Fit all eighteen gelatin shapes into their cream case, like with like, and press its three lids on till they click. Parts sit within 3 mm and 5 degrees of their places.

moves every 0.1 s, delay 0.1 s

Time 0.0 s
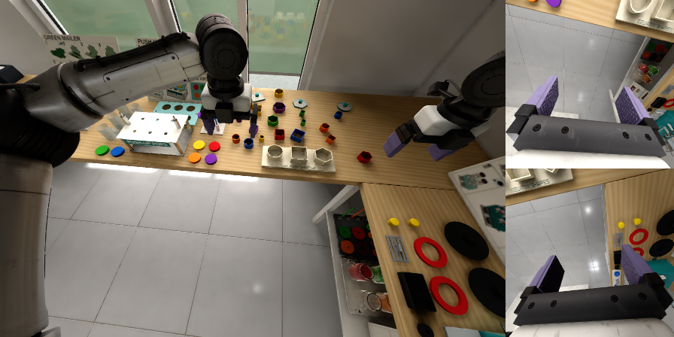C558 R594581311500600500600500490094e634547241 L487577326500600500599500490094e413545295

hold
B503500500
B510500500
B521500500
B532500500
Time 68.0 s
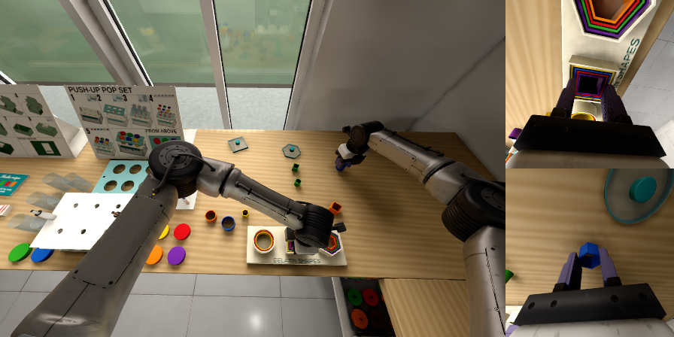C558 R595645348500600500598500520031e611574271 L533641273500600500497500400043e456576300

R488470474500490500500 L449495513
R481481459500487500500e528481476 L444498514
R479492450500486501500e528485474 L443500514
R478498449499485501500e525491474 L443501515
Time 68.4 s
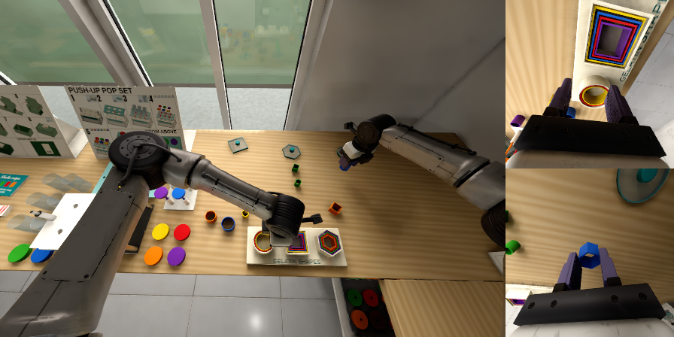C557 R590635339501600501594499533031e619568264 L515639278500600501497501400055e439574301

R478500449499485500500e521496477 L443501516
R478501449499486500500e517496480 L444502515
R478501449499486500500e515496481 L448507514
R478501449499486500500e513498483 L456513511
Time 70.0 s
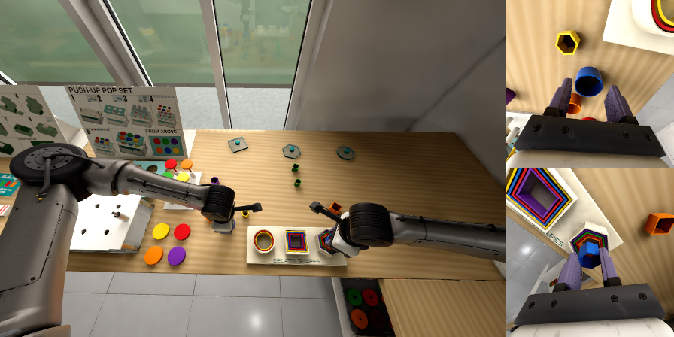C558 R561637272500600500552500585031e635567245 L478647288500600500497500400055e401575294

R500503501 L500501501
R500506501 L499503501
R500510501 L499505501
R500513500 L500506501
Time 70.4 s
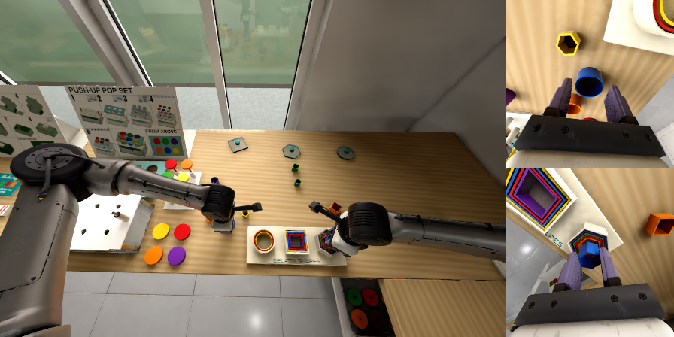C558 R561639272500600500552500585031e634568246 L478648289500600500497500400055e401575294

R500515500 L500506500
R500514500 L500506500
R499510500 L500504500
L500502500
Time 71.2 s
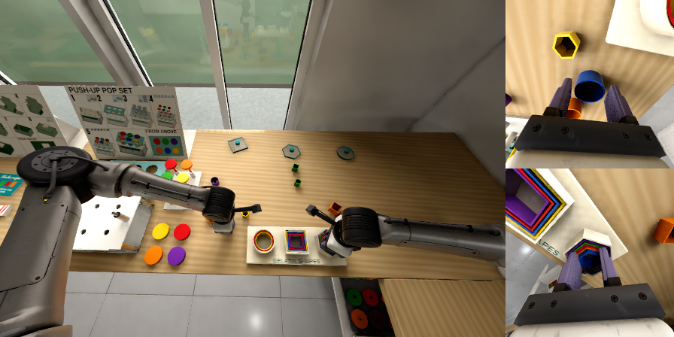C558 R561646272500600500552500585031e634571247 L478651289500600500497500400055e401577294

hold
hold
hold
L500500500500500500497
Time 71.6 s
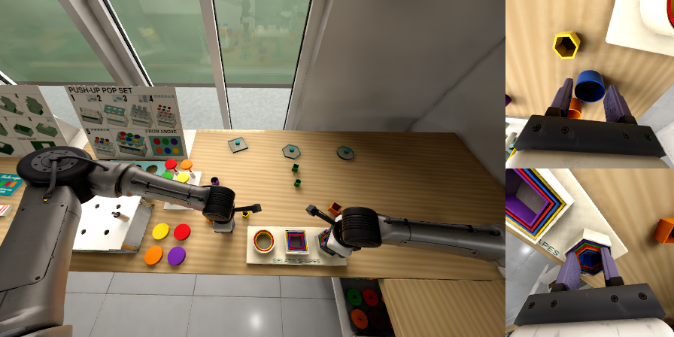C558 R561646272500600500552500585035e634571247 L478651289500600500497500400052e401577294

hold
L500500500500500500497
hold
L500500500500500500497
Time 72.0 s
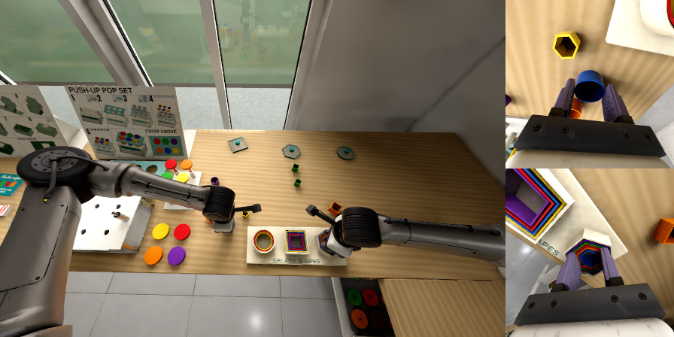C558 R561646272500600500552500585035e634571247 L478651289500600500497500400046e401577294

hold
hold
R501496501 L500495500500500500496
R501488502e501490498 L500487500500500500509e499497499
R506484512500501500505 L503476499e498484501
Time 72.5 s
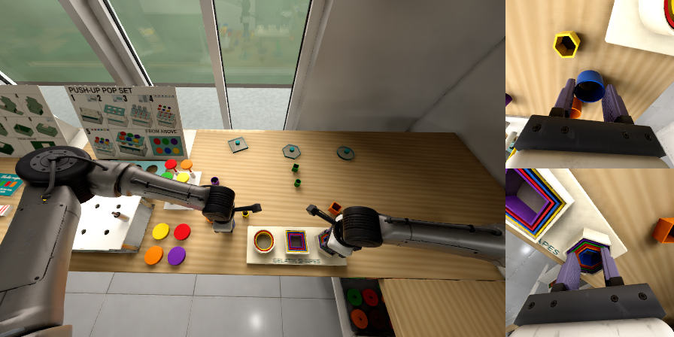C558 R561643273500600500552500585035e634569247 L478648289500600500497500400045e401576293

R514486527500503500500 L506466497
R522491541500506500500 L517465493
R526497548500507500500 L531475486
R527503548500507500500 L542487479500500500500
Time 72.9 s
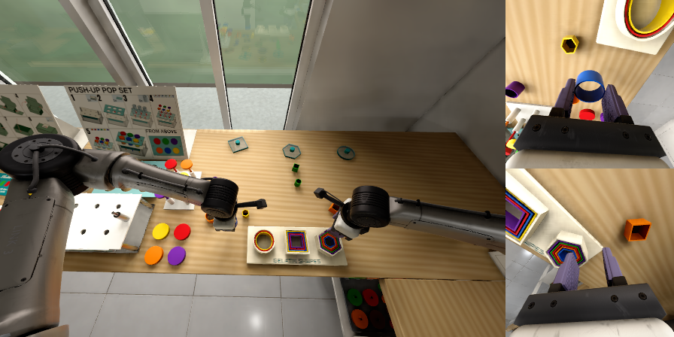C558 R569639288500600500558500581040e634566246 L485635285500600500497500400045e407568296

R525510544501506500500e494501509 L547495477
R518516532501505500500 L544500478
R509519518501504500500 L539503480
R503516506 L530506484
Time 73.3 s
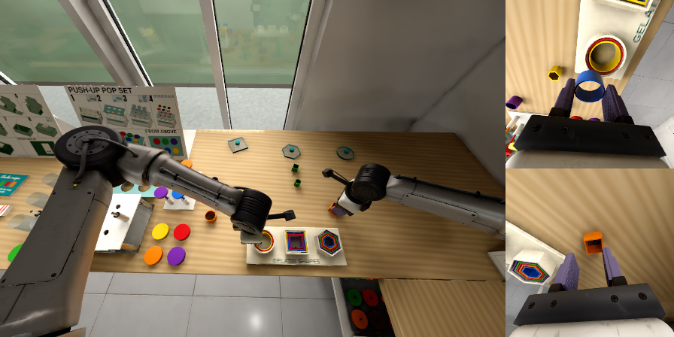C557 R577644301500600500564500577040e632567248 L501635277500600500497500400046e423569300

R500509501 L520508489e525505502
R500503500500500499500 L511508495
hold
hold
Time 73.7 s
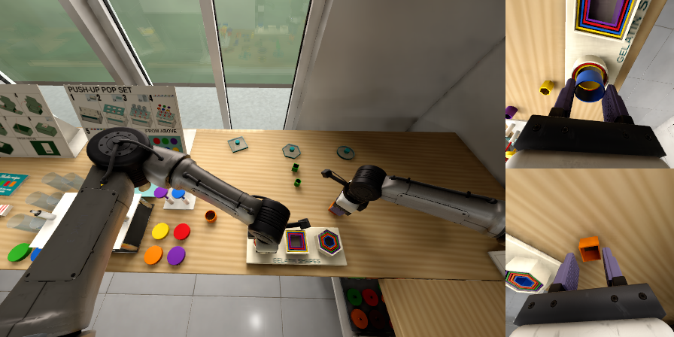C558 R577647302500600500565500576040e632569250 L509637273500600500497500400046e434571301

hold
hold
R500501501 L500502499
R500503502 L500505499
R500505502 L499509499
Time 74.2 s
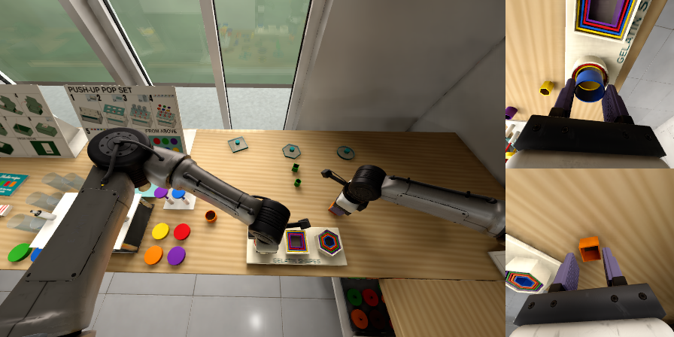C558 R577647302500600500565500576040e632569250 L509638273500600500497500400046e434572301

R500506500 L499512500
R500506500 L500513500
R500506500 L500513500
R500504500 L500509500
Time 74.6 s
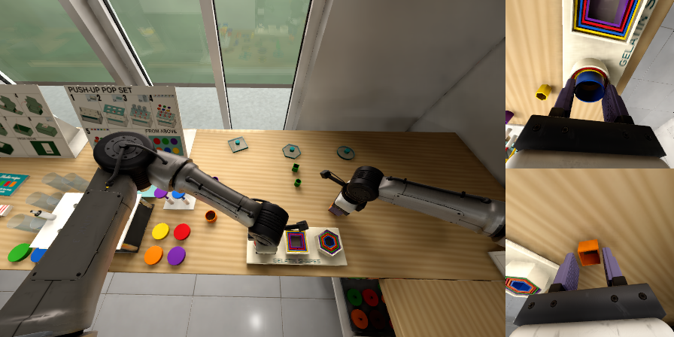C558 R577649302500600500565500576040e631570250 L509642273500600500497500400046e435575301

R500502500
L500501500
R500500500500500500497 L500500500500500500510
R500500500500500500496 L500500500500500500505
hold
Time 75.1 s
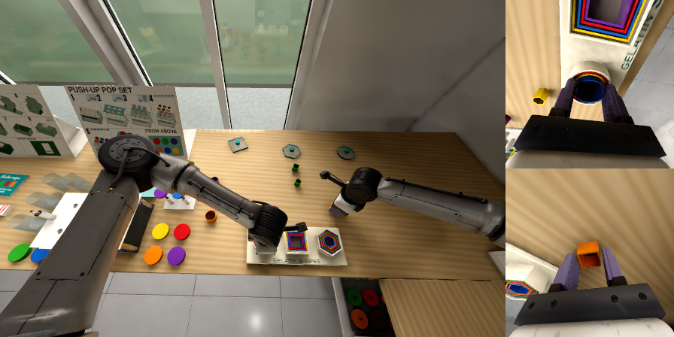C558 R577650302500600500565500576040e631571251 L509645273500600500497500400046e435577301

R500500500500500500497
hold
R500500500500500500497
hold
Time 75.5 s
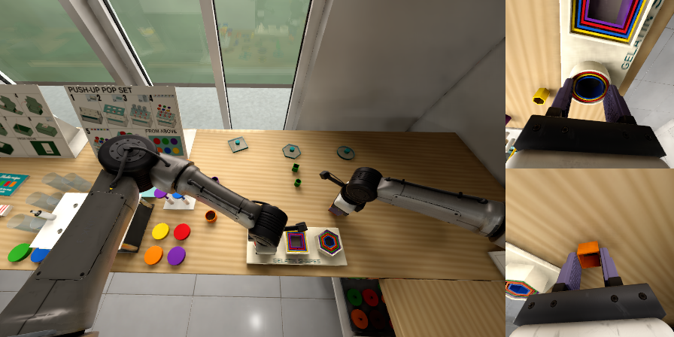C558 R577650302500600500565500576034e631571251 L509644273500600500497500400051e435577301

hold
R500499500
R500491500 L496495502500499500500
R500481500500499500500 L491490504500498500497
R495469497500494500500 L480490509500497500500
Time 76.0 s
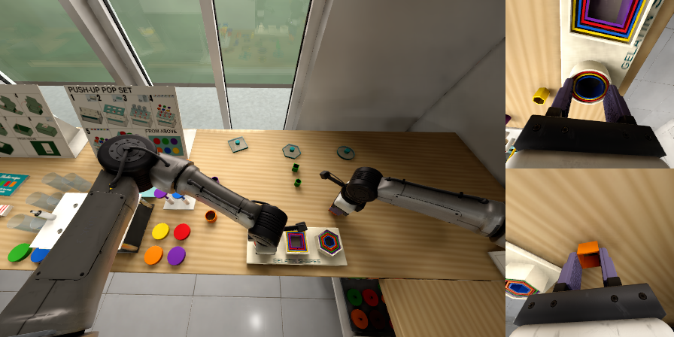C558 R577648302500600500565500576031e632569250 L507643274500600500498500400051e432575301

R488463492500489500500 L470494515500495500500
R474470483500485500500e498484502 L460497518500494500500
R462482473500483500500e494488508 L455499520500494500500
R454493468500482500500e488493516 L453500521500494500500e450490487
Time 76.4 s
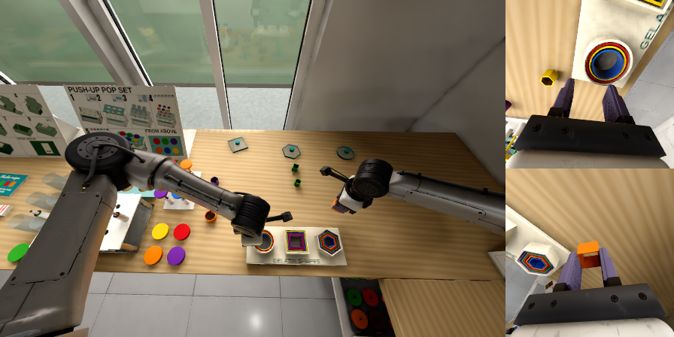C558 R570635297500600501551499586031e631564250 L494641280500600500505500400048e414573298

R453498467499483500500 L453500521500494501500e452491484
R453500467499483500500 L454500521500494501500
R454501468499483500500 L455502521500493500500
R457502469500482501500 L460506519500493500500
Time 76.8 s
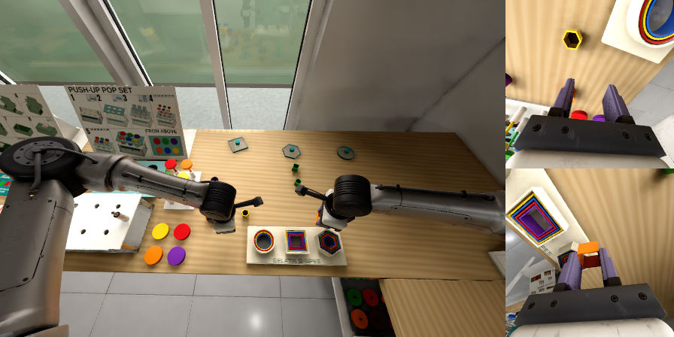C558 R553634285500600501531499595031e625563257 L477641288500600500513500401048e399570293

R462504472500483501500 L466510516500494500500
R472507480500486500500 L478514510500495500500
R483508488499490500500 L489514505
R493506494499494500500 L497509502500498501500
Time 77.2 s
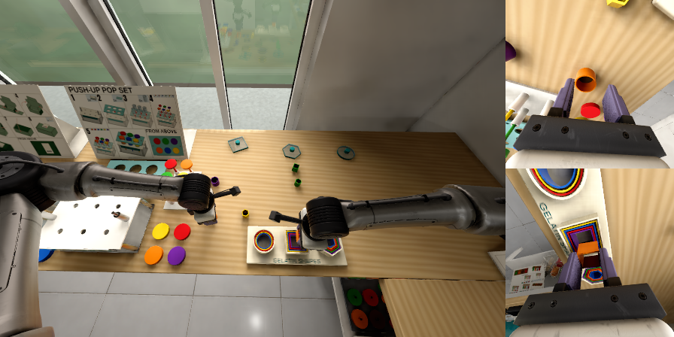C558 R536636274500600501506499600031e613566269 L463645295501600499522499403048e386573285

hold
L501500500501500500500
L500500500
hold
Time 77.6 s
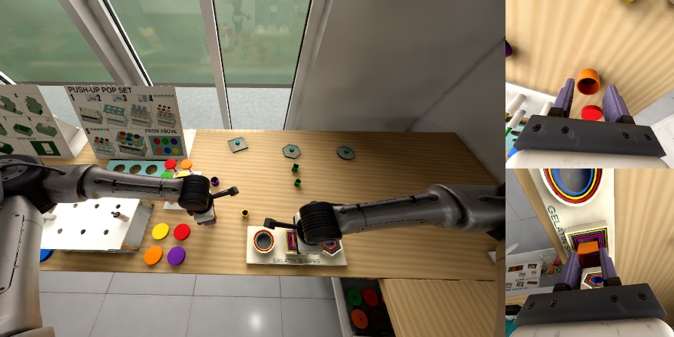C558 R535637273500600500502500600031e613566270 L462647295500600500523500403048e386573285

R500500501
R500502501 L500501501
R500505501 L499503501
R500510500 L498505501
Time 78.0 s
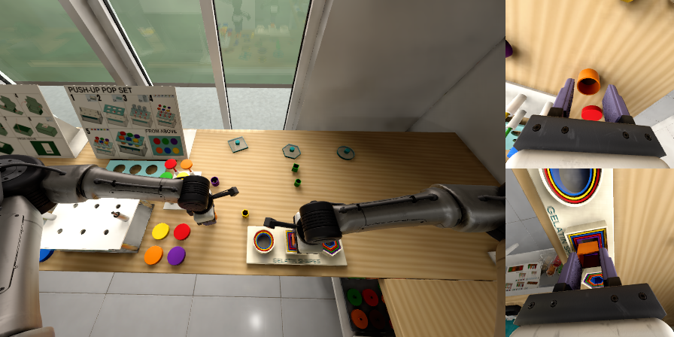C558 R535638273500600500502500600031e613566270 L462647295500600500523500403048e386573285

R500514500e498507502 L499506500
R500515500e497508503 L500506500
R500514500e498508501 L500506500
R500509499e499505501 L500504500
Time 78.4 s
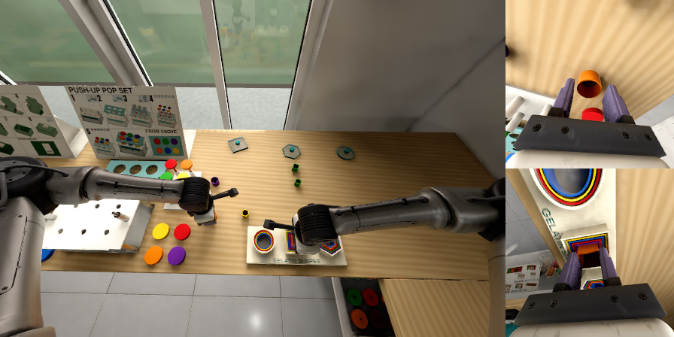C558 R535644273500600500502500600031e612570270 L462650295500600500523500403048e386575285

R500505499 L500502500e501498501
hold
hold
hold
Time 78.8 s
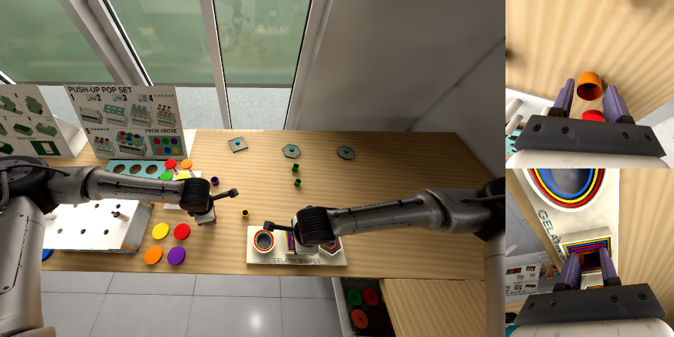C558 R535645273500600500502500600031e612570271 L462650295500600500523500403048e386574286

R500500500500499500504 L500500500500500500497
hold
L500500500
hold
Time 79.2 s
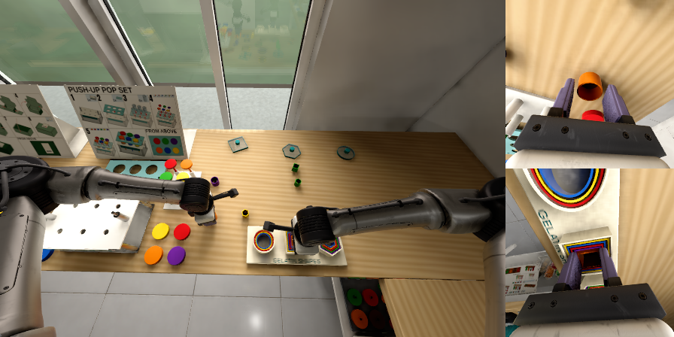C558 R535645273500600500502500600036e612570271 L462650295500600500523500403048e386574286

hold
L500500500500500500497
hold
L500500500500500500497
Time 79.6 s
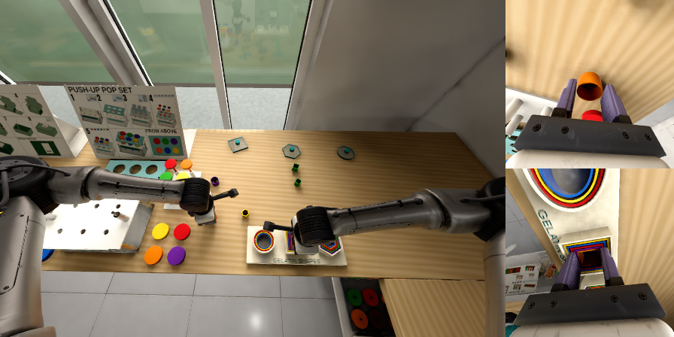C558 R535645273500600500502500600035e612570271 L462650295500600500523500403042e386574286

hold
L500500500500500500497
R500496501 L500495500
R500488502 L500487500
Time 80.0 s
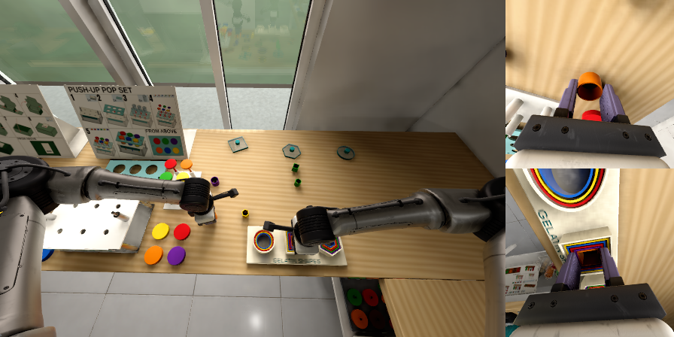C558 R535645273500600500502500600035e612570271 L462650295500600500523500403038e386574286

R501484511500502500497 L503475499500500500496
R504486527500504500496 L508465497500500500509
R507491542500506500500 L520465491
R508496549500507500500 L536475484e529488518
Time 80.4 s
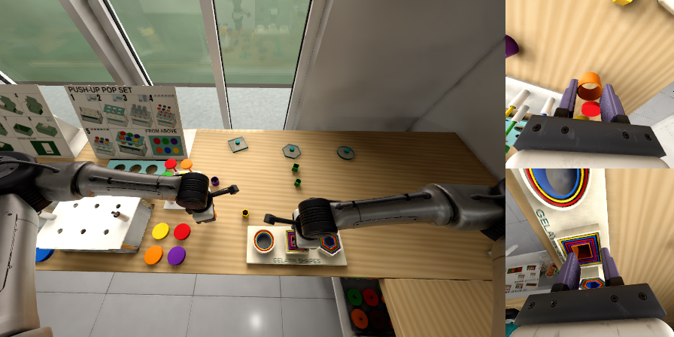C558 R536640278500600500504500600035e612567270 L463641295500600500523500403038e386570286

R509499552501508500500 L548487478e545492525
R509499554501508500500 L553496476499500500500
R508500554501508500500 L553500476
R507500553500508500500e487500509 L551501476
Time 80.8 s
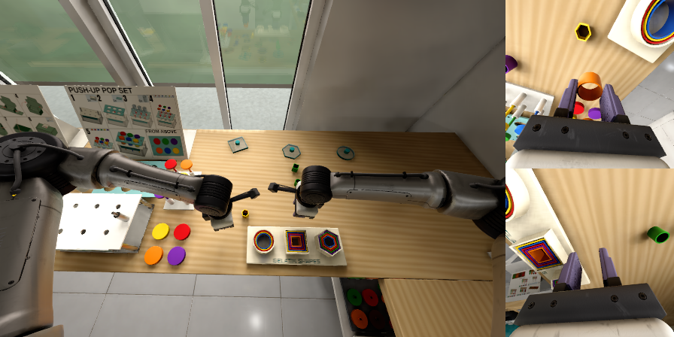C558 R539639300500600500515500599031e611566271 L481634286500600500523500403038e402567294

R508500552500509500500 L549500477e557505514
R508500553501509500500 L546502478e554505511
R508500554501508500500 L538504483e544504507
R508503553501508500500 L525509488
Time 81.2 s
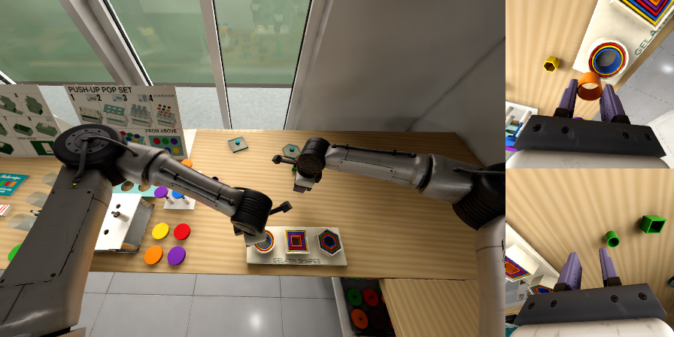C558 R543639325500600500529500596031e602567277 L504635276500600500523500403038e430570301

R507505550501508500500 L513508493
R505511544501508500500
R504517532500506500500 L501501500
R502519518
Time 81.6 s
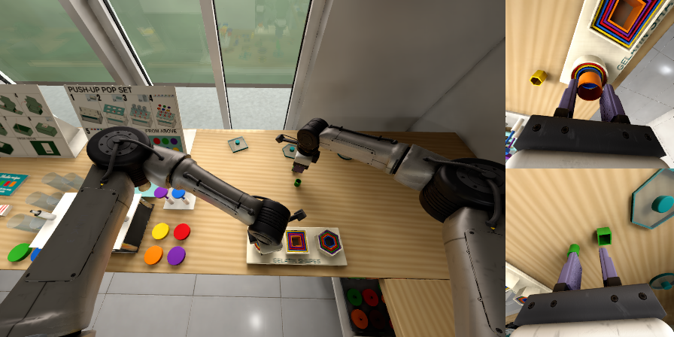C558 R546641342499600500538500592031e595571281 L509637273500600500523500403038e435571301

R501515507501501499500
R500509501
hold
hold
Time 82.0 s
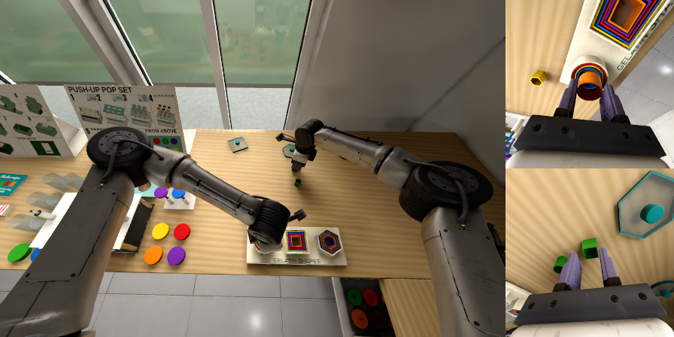C558 R547647347500600500541500591031e590576283 L509637273500600500523500403038e434571301

hold
R500500501
R500500503 L500501500
R500501503 L499502500
R500503501 L498505501
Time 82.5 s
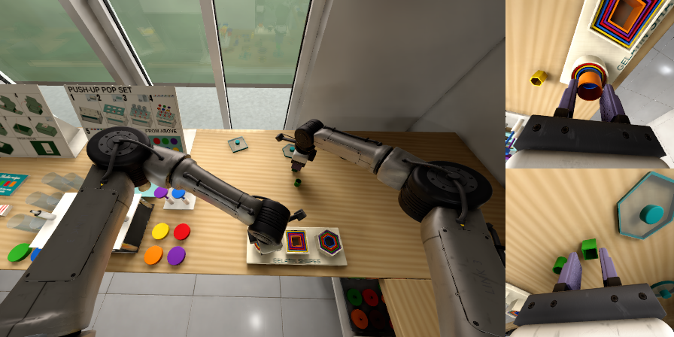C558 R547647348500600500541500591031e590576283 L509637273500600500523500403038e434571301

R500505500 L499509500
R500507500 L500512500
R500507500 L500513500
R500506500 L500512500
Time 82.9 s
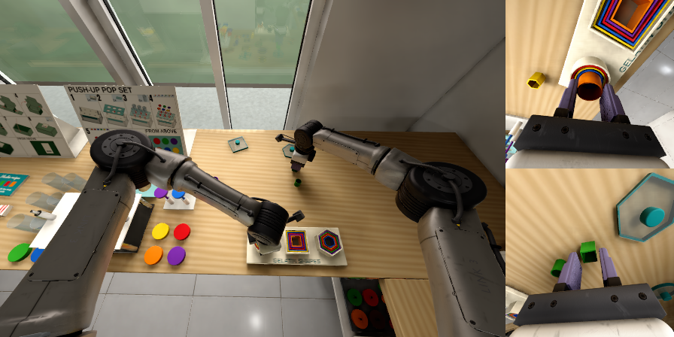C558 R547649348500600500541500591031e589578283 L508641273500600500523500403038e434574301

L500509499
R500502500 L500504500
hold
L500500501
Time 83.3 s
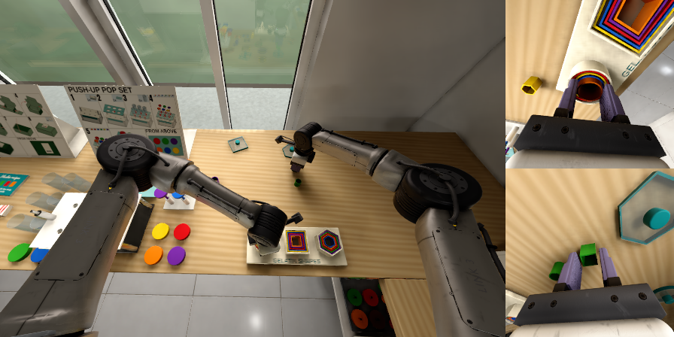C558 R547650348500600500541500591031e589578283 L508644273500600500523500403038e435576301

R500499500500500500497 L500500500500500500510
R500499500500500500496 L500500500500500500505
R500500500
L500500500
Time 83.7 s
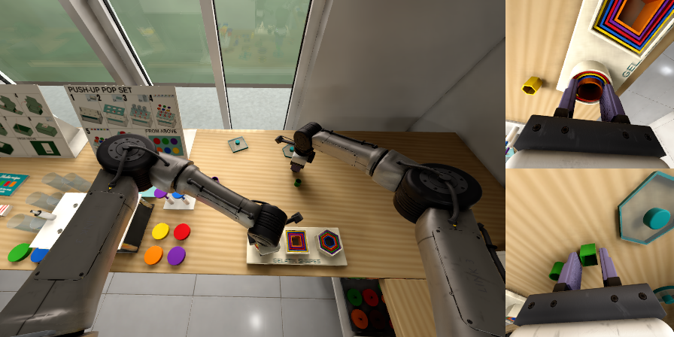C558 R547650348500600500541500591031e589578283 L508644273500600500523500403045e435576301

hold
R500500500500500500497
hold
R500500500500500500497
